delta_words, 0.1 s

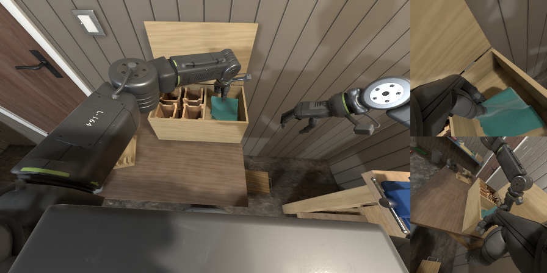R 294 371 270, 0 100 0, -88 0 48, 42, tips 13 12 104, 20 66 105, 6 67 105, -8 34 55, -18 33 50. L 85 446 490, 0 97 -25, 1 -25 -97, 0, tips 11 -29 106, 21 -40 105, 7 -43 106, -8 -36 47, -18 -35 42. Base. Head 3 57. Camera 614, 0 84 54, 100 0 0

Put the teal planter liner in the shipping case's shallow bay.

R right 0 close 1t500500500i501499500m499501500l500500500 L down 8 away 5 tipaway 0t504473489i495511494m496512493r500500500l501501501
